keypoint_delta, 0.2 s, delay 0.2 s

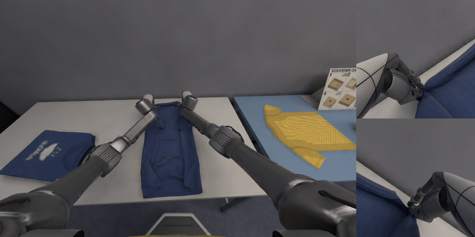R 48 609 766, -2 91 42, -6 -42 91, 0, tips 18 45 133, 27 57 136, 3 48 133, -12 50 131. L -196 609 730, -3 91 42, 6 42 -91, 0, tips 17 -41 134, 26 -55 136, 7 -54 137, -11 -51 131. Base. Head 0 46. Camera 646, 0 72 69, 100 0 0

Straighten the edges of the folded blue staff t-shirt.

R500512500500499500500499500t504535481i492473487m502494496r500502501 L501512500t505461480i493524488m498514492r500499500 E500500
